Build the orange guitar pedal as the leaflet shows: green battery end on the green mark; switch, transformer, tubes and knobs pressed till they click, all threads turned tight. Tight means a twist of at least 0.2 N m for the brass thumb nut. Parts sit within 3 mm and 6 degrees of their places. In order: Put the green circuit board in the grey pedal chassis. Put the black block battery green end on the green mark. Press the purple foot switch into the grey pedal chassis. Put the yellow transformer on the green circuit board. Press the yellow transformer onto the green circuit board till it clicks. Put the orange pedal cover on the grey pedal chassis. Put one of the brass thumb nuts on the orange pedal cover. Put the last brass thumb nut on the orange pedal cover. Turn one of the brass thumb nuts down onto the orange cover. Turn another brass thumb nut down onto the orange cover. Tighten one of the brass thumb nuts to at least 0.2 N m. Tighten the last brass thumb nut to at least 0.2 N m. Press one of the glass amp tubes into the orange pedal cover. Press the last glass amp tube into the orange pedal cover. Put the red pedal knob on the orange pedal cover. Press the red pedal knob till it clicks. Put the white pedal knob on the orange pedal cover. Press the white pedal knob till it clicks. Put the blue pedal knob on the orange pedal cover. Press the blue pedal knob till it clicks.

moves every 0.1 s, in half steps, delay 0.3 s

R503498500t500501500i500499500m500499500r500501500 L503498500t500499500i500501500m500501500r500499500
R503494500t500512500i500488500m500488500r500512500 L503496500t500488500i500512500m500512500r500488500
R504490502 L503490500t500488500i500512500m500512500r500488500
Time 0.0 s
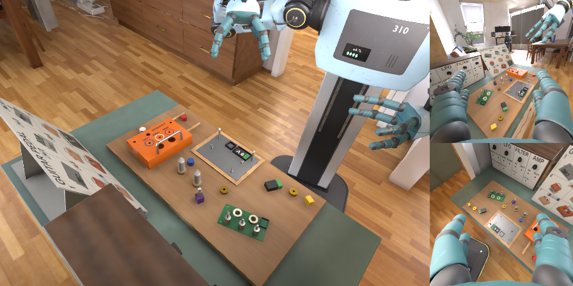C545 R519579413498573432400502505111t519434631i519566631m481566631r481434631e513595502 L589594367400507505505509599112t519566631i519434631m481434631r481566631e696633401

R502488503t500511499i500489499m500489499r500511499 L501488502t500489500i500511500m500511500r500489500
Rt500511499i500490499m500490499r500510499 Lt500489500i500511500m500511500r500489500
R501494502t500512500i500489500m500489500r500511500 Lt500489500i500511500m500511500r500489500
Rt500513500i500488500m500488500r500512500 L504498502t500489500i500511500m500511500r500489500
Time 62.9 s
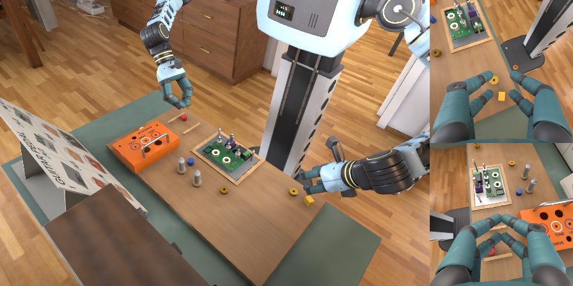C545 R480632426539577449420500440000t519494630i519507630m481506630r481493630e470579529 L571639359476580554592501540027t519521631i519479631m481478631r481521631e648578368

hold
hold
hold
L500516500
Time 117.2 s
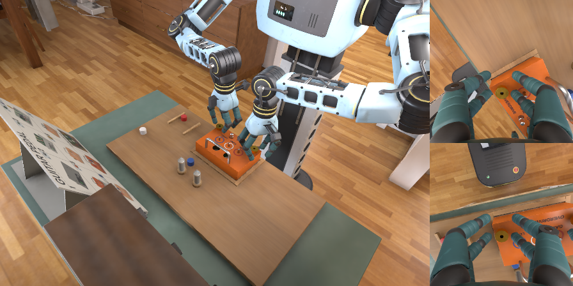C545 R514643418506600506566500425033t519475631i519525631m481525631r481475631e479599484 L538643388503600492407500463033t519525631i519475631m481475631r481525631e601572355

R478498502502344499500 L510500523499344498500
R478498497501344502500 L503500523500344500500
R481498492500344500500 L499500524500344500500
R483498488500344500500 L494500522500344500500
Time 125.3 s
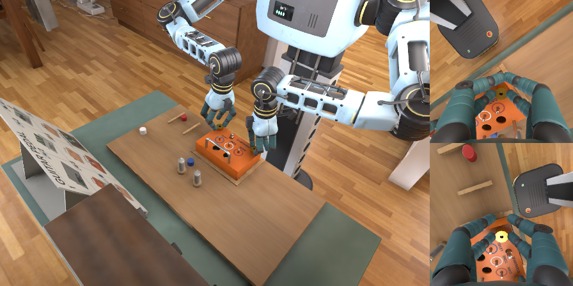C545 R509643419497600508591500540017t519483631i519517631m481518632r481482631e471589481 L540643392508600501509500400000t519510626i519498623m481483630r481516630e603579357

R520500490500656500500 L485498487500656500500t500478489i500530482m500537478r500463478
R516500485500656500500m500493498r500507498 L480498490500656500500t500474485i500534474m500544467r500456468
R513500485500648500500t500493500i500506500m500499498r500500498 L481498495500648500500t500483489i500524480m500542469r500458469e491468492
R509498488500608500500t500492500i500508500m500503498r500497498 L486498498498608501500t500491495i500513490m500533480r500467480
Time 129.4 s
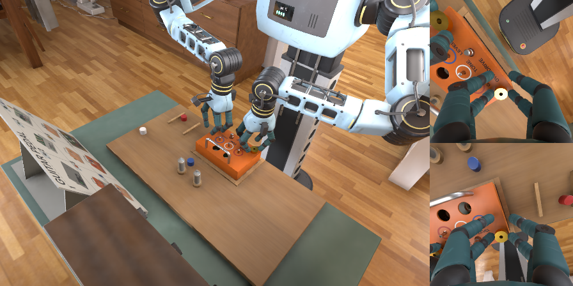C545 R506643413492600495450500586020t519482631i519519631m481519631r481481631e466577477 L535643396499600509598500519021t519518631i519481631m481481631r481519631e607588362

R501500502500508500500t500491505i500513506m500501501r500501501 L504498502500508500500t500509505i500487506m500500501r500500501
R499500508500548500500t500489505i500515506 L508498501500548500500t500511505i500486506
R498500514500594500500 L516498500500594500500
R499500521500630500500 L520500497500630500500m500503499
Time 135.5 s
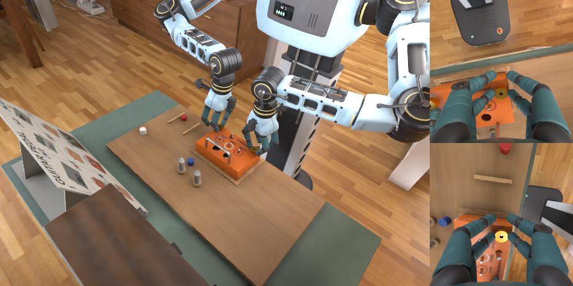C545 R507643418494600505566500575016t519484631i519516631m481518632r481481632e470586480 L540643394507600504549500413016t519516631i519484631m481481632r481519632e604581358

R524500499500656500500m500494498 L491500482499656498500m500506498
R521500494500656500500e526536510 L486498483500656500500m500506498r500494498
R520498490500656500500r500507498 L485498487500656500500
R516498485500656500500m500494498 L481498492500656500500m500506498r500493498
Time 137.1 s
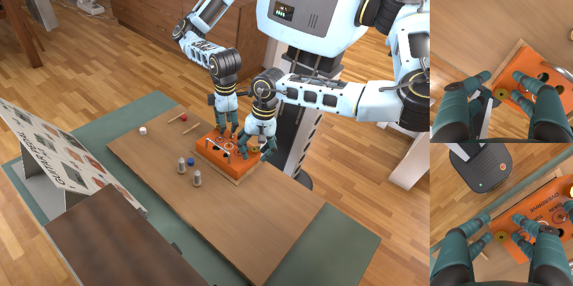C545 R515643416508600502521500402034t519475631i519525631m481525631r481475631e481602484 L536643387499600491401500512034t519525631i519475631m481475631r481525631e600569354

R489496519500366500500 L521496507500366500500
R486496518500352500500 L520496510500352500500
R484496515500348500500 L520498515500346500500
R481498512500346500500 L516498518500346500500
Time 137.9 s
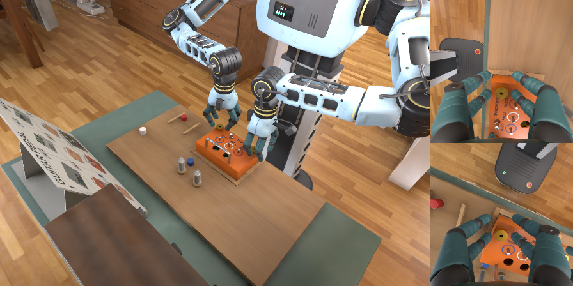C545 R512643420502600508598500479034t519475631i519525631m481525631r481475631e474594482 L540643389507600496448500415034t519525631i519475631m481475631r481525631e602574356

R483500488500344500500 L496500524500344500500
R486500485500344500500 L490500520500344500500
R491500482500344500500 L486500518500344500500
R495500481500344500500 L483500514500344500500
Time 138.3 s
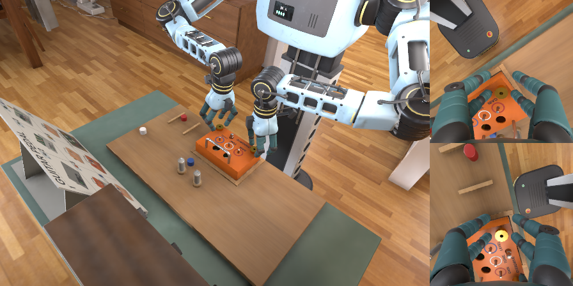C545 R508643419495600507579500561034t519475631i519525631m481525631r481475631e470587480 L540643393508600503531500405034t519525631i519475631m481475631r481525631e604579357

R500500480498346501500 L480502510500344500500
R504500482498354501500t500505500i500495500m500495500r500504500 L479502506500352500500t500495500i500505500m500504500r500496500
R503500488498392501500 L485502504500392500500
Rt500506500r500504500 Lt500495500i500505500m500504500r500496500
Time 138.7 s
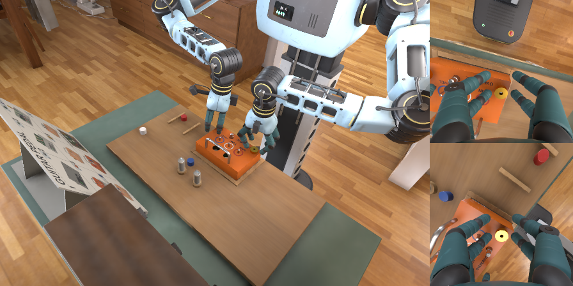C545 R506643416492600501516500599034t519475631i519525631m481525631r481475631e468581478 L538643395504600507588500452034t519525631i519475631m481475631r481525631e605584360

R502500499500474500500t500505500i500495500m500495500r500504500 Lt500495500i500505500m500504500r500496500
Rr500504500 L500498500500492503500m500504500r500496500
Rt500501500i500499500m500499500r500501500 Lt500499500m500501500r500499500
Rt500506497i500492497m500491497r500508497 Lt500493497i500513495m500512496r500488496
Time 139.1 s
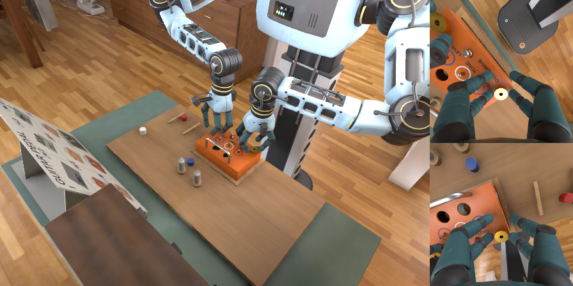C545 R507643413492600496451500587024t519481631i519521631m481520631r481479631e466577477 L535643396499600509598499517024t519520631i519480631m481479631r481521631e606588362

Rt500512495i500483493m500482493r500518493 L501500502t500485494i500524489m500524490r500476490
Rt500515493i500478490m500476489r500523490 Lt500482492i500528485m500530485r500470485
Rt500510496i500484493 Lt500506503i500490504m500501501r500499501
R501498502500508500500t500490504i500511505m500500501r500501501 L504498502500508500500r500500501
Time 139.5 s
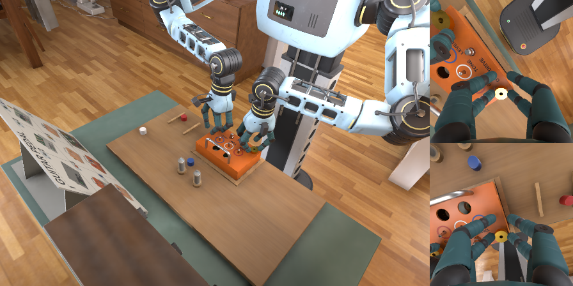C545 R507643413493600496450500586012t519486630i519515630m481517631r481482630e466577477 L535643396498600509598500520009t519513629i519489629m481482630r481517630e607588362

R499498508500548500500 L508498501500548500500e493484491
R497498515500594500500r500502501 L516500500500594500500r500498500
R498500520500630500500 L520500497500630500500
R500500523500646500500 L521500494500646500500m500503499r500497499
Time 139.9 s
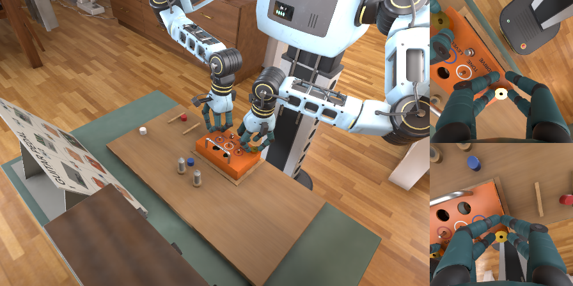C545 R507643413493600496452500588003t519489629i519508628m481518631r481482631e466577477 L535643396498600509599500517011t519515631i519488630m481481632r481518631e607588362

R506500523501654502500m500497499r500504500 L520500490499652498500m500504499
R510500523501656502500m500496499 L517500486499654498500r500496499
R515500519501656502500r500504499 L515500483499656498500m500505499
R518500516500656500500 L511500481500656497500r500496499e485466487
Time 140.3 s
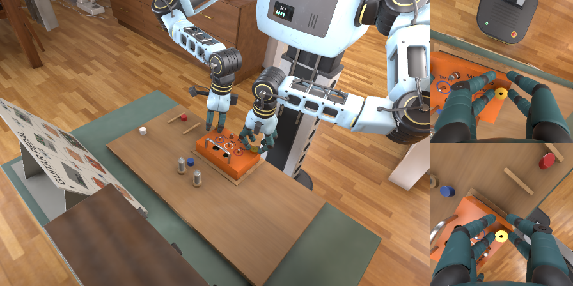C545 R506643416492600501518500598016t519483631i519516631m481519632r481481632e467581478 L538643395504600508587501451016t519516631i519484631m481481632r481518632e606584360

R520500512500656500500m500496498r500505498 L504498479500656500500r500495499e485464487
R522500508500656500500m500495498 L501498479500656500500m500506498
R524500504500656500500r500506498 L496498478500656500500
R524500499500656500500 L491500482499656498500m500506498
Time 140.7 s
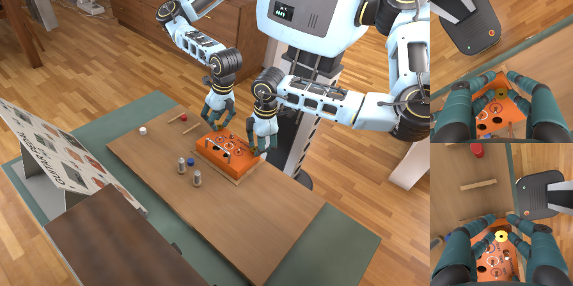C545 R508643419496600507587500550016t519483631i519516631m481518632r481482632e470587480 L540643392508600502520500402017t519516631i519484631m481481632r481518632e604580358

R522500493500656500500m500494498 L488500484499656498500m500506498r500494498
R520500490502656499500r500506498 L485500487500656500500m500507498
R517500486500656500500 L481500492500656500500
R513500485500648500500t500494500i500507500m500500499r500500498 L481498495500648500500t500506500i500494500m500501498r500499498e488470494
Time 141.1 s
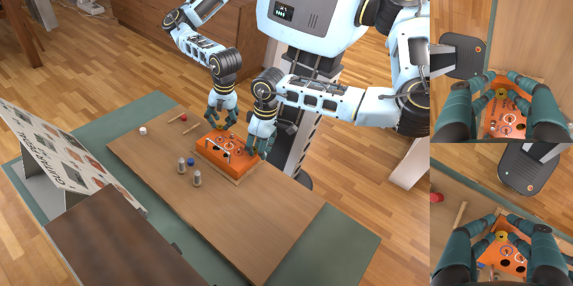C545 R512643419503600508594500467016t519483631i519516631m481518631r481482632e474594482 L539643389507600495438500421017t519516631i519484631m481482632r481518632e602575356

R509500488500608500500t500492500i500509500m500504499r500497498 L486498498498608501500t500509500i500491500m500497498r500503498e491474495
R505500493499562498500m500504499r500496498 L493498501498562501500m500496498r500504498
Rm500505499r500496499 Li500496500m500496499r500504499
Rm500504500r500496500 Lm500496501r500504501
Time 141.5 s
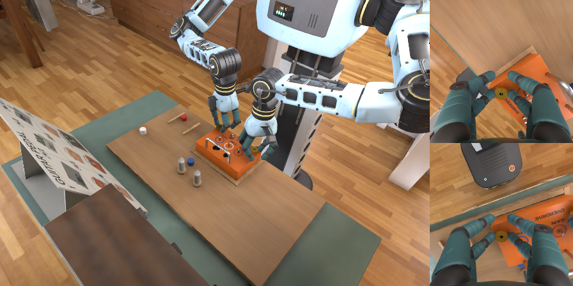C545 R515643417508600504538500408023t519480631i519519631m481519631r481481631e480600484 L536644387501600492400500493023t519519631i519481631m481481631r481519631e600571355

Rm500503501r500497501
Lm500498501
Rr500499501 L500500500500500500500
hold
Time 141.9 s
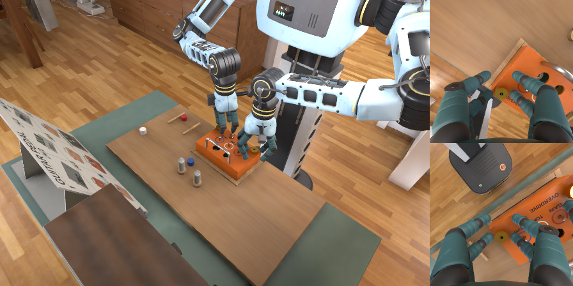C545 R515644416509600502521500402033t519475631i519525631m481524630r481477630e482602485 L536643387499600491401500511034t519525631i519475631m481477630r481523630e600568354

hold
hold
R499498508500452500500 L510498503500452500500
R494496515498404501500 L517496505500406500500
R489496519500368503500 L521496507500368500500
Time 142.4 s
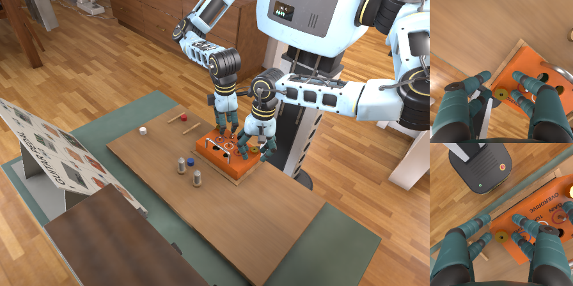C545 R515644416509600502521500402033t519475631i519525631m481525631r481475631e482602485 L535644387499600491401500512034t519525631i519475631m481476631r481525631e600568354

R486496518501352502500 L522496508500352500500
R484496515501348502500 L520498512500346500500
R480498510502346499500 L518498516499344498500
R479498506502344499500 L513500520499344498500
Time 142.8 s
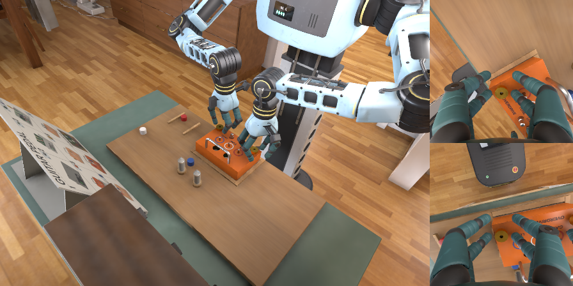C545 R514643418506600505565500424033t519475631i519525631m481525631r481475631e479599484 L538643387503600492407500463034t519525631i519475631m481476631r481525631e601571355

R477498503502344499500 L509500524500344500500e507526509
R478498497501344502500 L504500525500344500500
R479498493501344502500 L499500524500346500500
R483498488501344502500 L494500522500346500500
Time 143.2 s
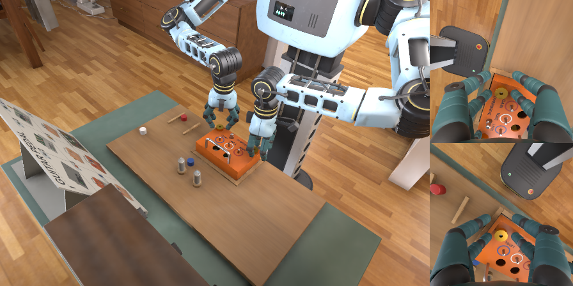C545 R511643420500600508600500500033t519475631i519525631m481525631r481475631e473592482 L540643390508600497467500405034t519525631i519475631m481476631r481525631e603576356

R486500485500344500500 L490500520500344500500
R491500482500344500500 L486500518500344500500
R495500481500344500500 L484500515500344500500
R500500480500344500500 L480502510500344500500e510528513
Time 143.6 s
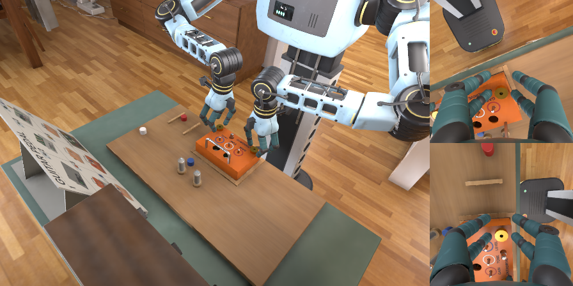C545 R507643418493600506565500576033t519475631i519525631m481525631r481475631e470586479 L540643394507600504550500414034t519525631i519475631m481476631r481525631e604580358

R502502480500352500500t500505500i500495500m500495500r500505500 L479502506500352500500t500495500i500505500m500504500r500495500e510524513
R503500488500394500500 L485502504500392500500
R502500493498440501500t500505500m500495500r500505500 L492500503500438500500t500495500i500505500m500504500r500495500
Rt500504500i500496500m500495500r500505500 Lt500495500i500505500m500504500r500495500
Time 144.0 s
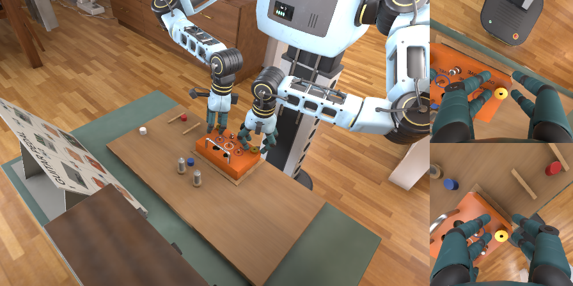C545 R506643415491600499484500599033t519475631i519525631m481525631r481475631e467580477 L537643396502600508598500482034t519525631i519475631m481476631r481525631e606585360

Rt500503499i500496499m500495499r500505499 Lm500504500
Rt500513495i500479492m500479492r500521492 Lt500492497i500513495m500512496r500488496
Rt500523489i500466481m500465480r500535480 Lt500484493i500526488m500525489r500474488
Rt500523487i500466477m500461474r500539474 Lt500501500i500498500m500502500r500499500
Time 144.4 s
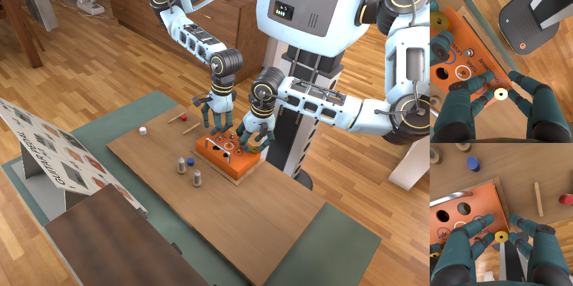C545 R507643413492600496451500587021t519482631i519519631m481519631r481481631e466577476 L535643396499600509598499519020t519518631i519482631m481480631r481519631e606587362

R501498502t500491505i500513506m500500501r500500501 Lt500507503i500490504
Rt500489505i500515507 Lm500502501
R501498502500508500500i500514506 L503500500500508500500
R499500508500548500500r500502500 L508500501500548500500m500504500r500498500
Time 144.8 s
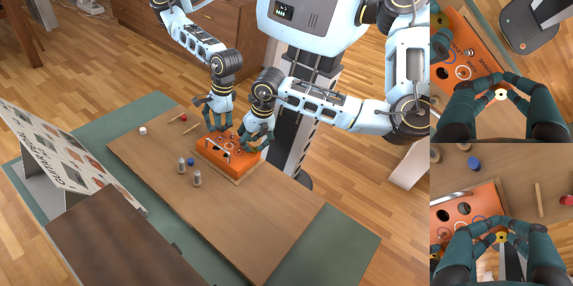C545 R507644413492600495450500587000t519493626i519503625m481516630r481483630e466577477 L535644396499600509598500519003t519511629i519492628m481482631r481517631e606588362

R497500515500594500500 L516500500500594500500
R499500521500628500500i500501500m500497499r500503499 L520500497500630500500m500504499
R501500524500646500500 L522500493500646500500m500505499r500497499
R506500523500652500500t500501500i500499500m500496499r500504499 L520500490500652500500
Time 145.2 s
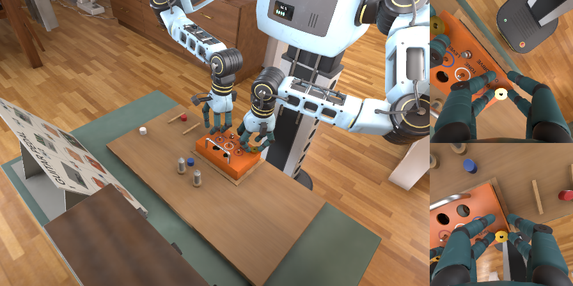C545 R507643413492600496456500590017t519483631i519517631m481519632r481481632e467577477 L535643396499600509599500512017t519517631i519484631m481481632r481518631e606587361

R509500521500656500500 L519500485500654500500m500505498r500496499
R515500519500656500500m500496499r500505499 L514500482502656499500m500506498
R518500516500656500500m500496498 L510498480502656499500r500496499e486466485
R521500511500656500500m500495498r500506498 L504498479499656498500r500496499e483464485
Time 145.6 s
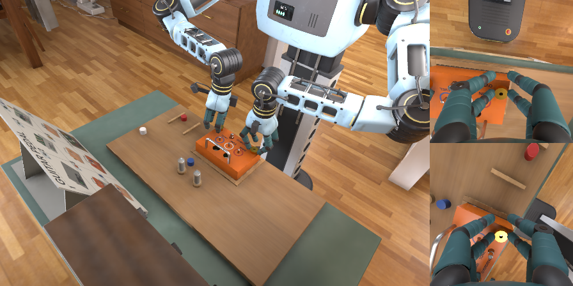C545 R507643417492600503539500592018t519483631i519517631m481518632r481481632e468582479 L539644395505600506574500433017t519517631i519484631m481482632r481518632e605583359

R522500508500656500500 L501498479500656500500m500507498r500495499
R522500503500656500500r500506498e523536510 L495498481500656500500
R524498499500656500500m500494498r500506498 L491500482500656500500r500495498
R522500493500656500500 L486500483499656498500m500507497r500494498
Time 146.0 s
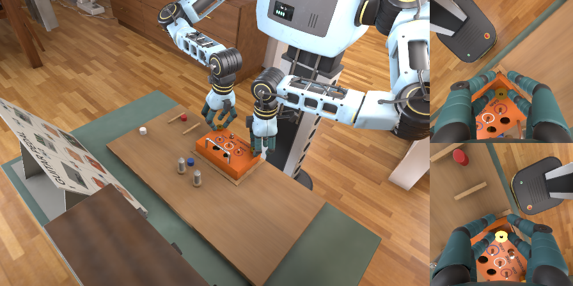C545 R509644419497600508595500530017t519483631i519517631m481518631r481482632e471589481 L540644391508600500498500400017t519517631i519484631m481482632r481518632e604578357

R520500490500656500500r500507498 L485500487498656501500
R517500486499656498500 L481498492498656501500m500507497
R513498485499648498500t500494500i500506500m500500498r500501498 L481498495500648500500t500506500i500494500m500501498r500500498
R509498488500608500500t500492500i500508500m500503498r500497498 L486498498500608500500t500508500i500491500m500497498r500503498
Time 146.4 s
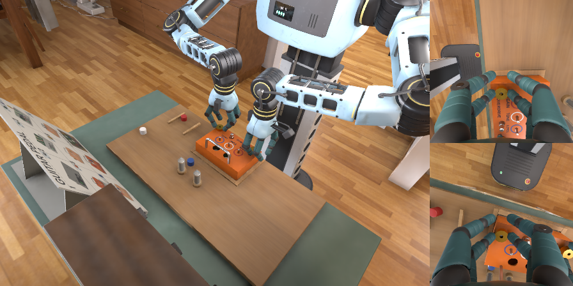C545 R513644419504600507585500447017t519483631i519517631m481518631r481482632e475595483 L539644388506600494422500437017t519517631i519484631m481482631r481518632e602573356

R505498493500562500500t500493500m500504499r500496498 L493498501500562500500m500496498r500504498
Ri500504500m500504500r500496499 Li500496500m500496499r500504499
Ri500502500m500504501r500496501 Lm500496501r500504501
Lm500497502
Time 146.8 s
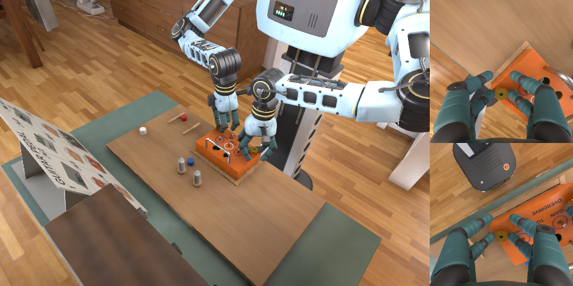C545 R515643417508600503527500404028t519477631i519522631m481520630r481480630e481601485 L536644387500600492400500505029t519523631i519478631m481480630r481520630e600570355

R501500502r500498501 Lm500497502
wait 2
R483500498498494507500 L500502500t500501500i500499500
R464500493497490515500 L500506500
R451500490495486519500 L500508503
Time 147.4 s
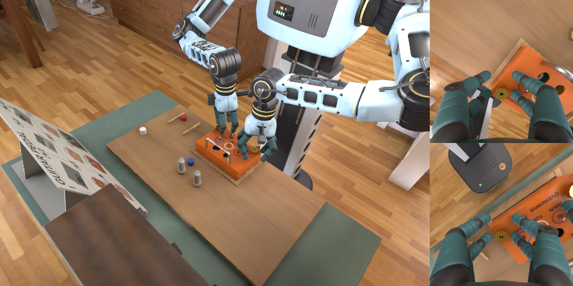C545 R515643416508600502521500402033t519475631i519525631m481524631r481475631e482602485 L536644387499600492401500512033t519525631i519475631m481475631r481525631e600569354

R451500490495486519500 L500508503
R467500493497490515500 L501506502
R482500496 L501506502r500501501
Lr500502501
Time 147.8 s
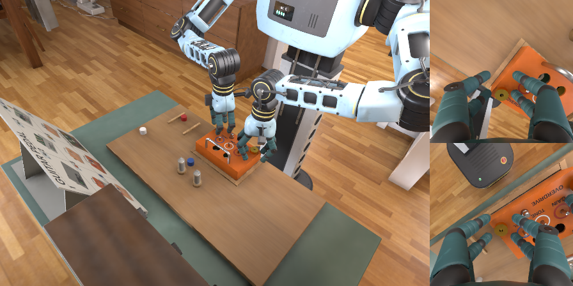C545 R512644415504600501524500403033t519475631i519525631m481524631r481475631e480601484 L536644387499600492401500512035t519526631i519475631m481475631r481525631e600570355

hold
hold
Lr500503501
hold
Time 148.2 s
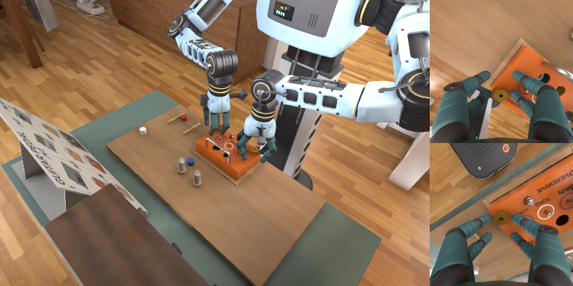C545 R506644414496600499529500404033t519475631i519525631m481524631r481475631e479599484 L535645387498600492401499512035t519526631i519475631m481475631r481524630e600570355

hold
R501500502 Lr500504502
R501502502t500505500i500495500m500496500r500505500
hold
Rt500505500i500495500m500496500 Lr500505502
R501500502t500505500i500495500m500496500r500504500
Rt500505500i500495500m500496500r500504500
Rt500500499i500499500m500496500r500504500 Lr500506502
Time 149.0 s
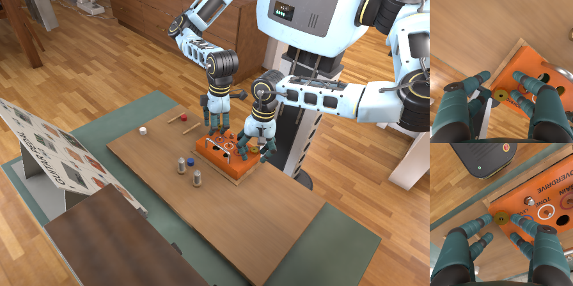C545 R506644414496600499529500404029t519478631i519523631m481523631r481477631e479599484 L535645387498600492401499512035t519526631i519475631m481475631r481524631e600570355

Rt500499499m500496500r500504500
Ri500500499m500496500r500504500
Rm500496500r500504500
Rm500496500r500504500 Lr500506502
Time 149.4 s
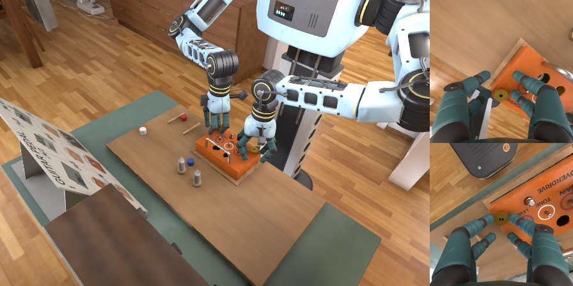C545 R506644414496600499529500404022t519481632i519519632m481518631r481482631e479599484 L535645387498600492401499512035t519526631i519475631m481475631r481524631e600570355

Rt500499500m500496500r500504500 Lr500507502
Rm500496500r500504500
Rm500496500r500504500
Rm500496500r500504500
